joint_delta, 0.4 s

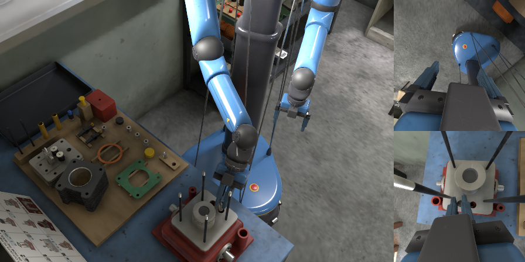R joints -40 25 58 -29 -61 57, 586 92 937, 57 -7 -82, -12 -99 0, 13. L joints 1 -44 123 0 -79 -1, 160 217 900, 0 0 -100, 0 -100 0, 94. Torso joints 845. Base. Camera 1190 214 2040, -59 -21 -78, -35 94 2

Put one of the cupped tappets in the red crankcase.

R501502494508504500487 L499500500499500501500 B500500500
